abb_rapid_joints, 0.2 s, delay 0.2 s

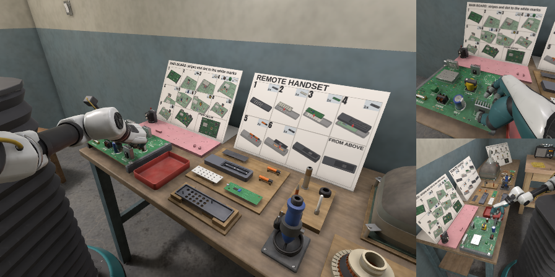R joints -42 30 122 11 -29 60, 286 -280 79, 24 48 -84, 90 -44 1, 21, tips 15 22 124, 15 73 125, 7 44 65, -10 41 58, -22 40 52. Torso joints 381. Base. Camera -293 -704 465, 85 21 -48, 24 -97 0
MoveAbsJ [-42.1,30.0,122.4,10.9,-28.8,60.2], vmax, fine, tool0;
g_MoveTo 21.3;
Set_thumb [15.0,21.9,124.5];
Set_index [14.8,72.5,125.4];
Set_middle [7.0,44.1,65.3];
Set_ring [-10.0,41.2,57.7];
Set_little [-21.7,39.9,52.4];
Set_torso [380.9];
Set_base [0.0,0.0,0.0];

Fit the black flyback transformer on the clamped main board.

MoveAbsJ [-33.9,29.1,125.3,17.3,-37.4,40.1], vmax, fine, tool0;
g_MoveTo 37.0;
Set_thumb [14.9,10.4,124.2];
Set_index [14.7,82.6,125.0];
Set_middle [6.7,43.9,73.4];
Set_ring [-10.0,40.3,63.3];
Set_little [-21.3,38.9,57.7];
Set_base [-0.1,0.1,0.0];
